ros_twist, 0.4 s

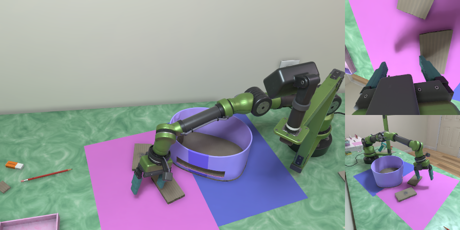R 326 593 57, 11 28 -95, -36 -88 -30, 88. Camera -122 1076 971, 44 -60 -67, -79 -61 2

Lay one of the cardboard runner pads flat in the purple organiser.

twist: {linear: {x: -0.047, y: -0.118, z: 0.006}, angular: {x: -0.43, y: 0.30, z: 0.01}}
gripper: {position: 0.088}
